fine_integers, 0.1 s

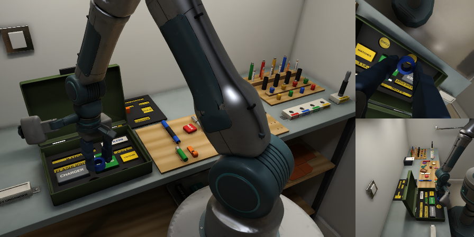R 415 237 951, -4 8 -100, -33 94 9, 39. Base. Camera -265 309 1572, 73 -37 -57, -44 -90 2
41453,23672,95149,5316,-30708,-1395,3858,0,0,0

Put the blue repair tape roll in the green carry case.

41688,25600,92793,4526,-30901,-1639,3713,2,-4,1
